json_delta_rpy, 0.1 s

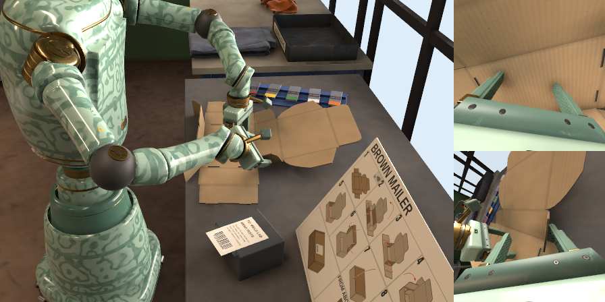R 562 -112 69, 42 74 -53, 54 -67 -51, 77. L 497 30 15, 0 0 -100, -38 -92 0, 100. Base. Camera 555 -1218 794, -6 83 -55, 100 7 0

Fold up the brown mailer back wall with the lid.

{"right": {"position": {"x": 8.0, "y": -1.2, "z": -0.3}, "rotation": {"roll": 2.4, "pitch": 6.1, "yaw": 1.0}}}
